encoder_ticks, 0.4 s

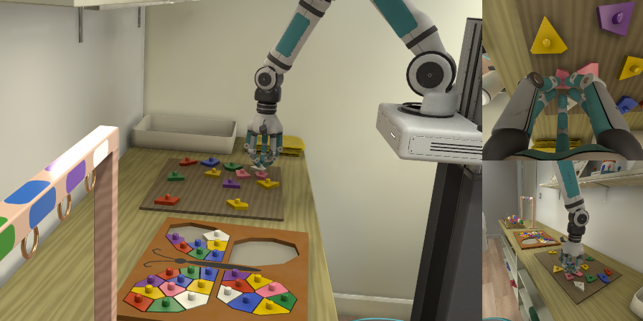R joints 19 33 120 1 27 37, 481 -144 825, 0 1 -100, 54 -84 -1, 22, tips 0 -19 147, 18 -6 147, 11 16 146, -11 16 147, -18 -6 147. Torso joints 677. Base. Camera 493 1521 1313, 3 -96 -28, -100 -5 7
2267,2424,3410,2060,2359,2470,22,0,-19,147,18,-6,147,11,16,146,-11,16,147,-18,-6,147,677,0,0,2048

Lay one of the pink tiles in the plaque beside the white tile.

2275,2438,3405,2056,2350,2451,23,0,-19,146,19,-6,147,11,16,146,-11,16,147,-18,-6,147,677,0,0,2048
